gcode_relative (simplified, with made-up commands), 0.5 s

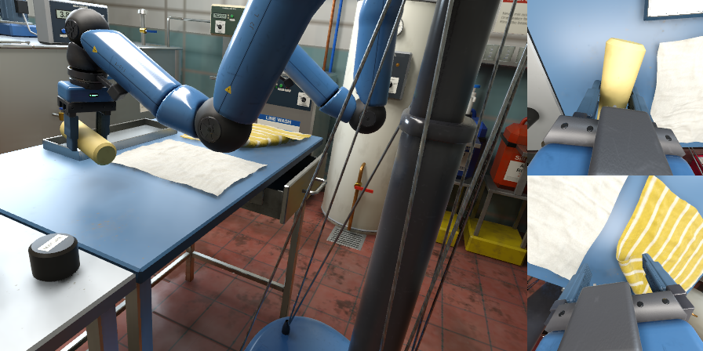R 372 -163 973, 29 -1 -96, 63 -75 20, 94. L 531 235 948, 11 1 -99, -27 -96 -4, 51. Base. Camera -91 743 1194, 36 -86 -37, -90 -42 10

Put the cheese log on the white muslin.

T2 G91 G1 X-28.3 Y-53.5 Z4.4 A1.8 B-2.4 C-19.3 S46.1
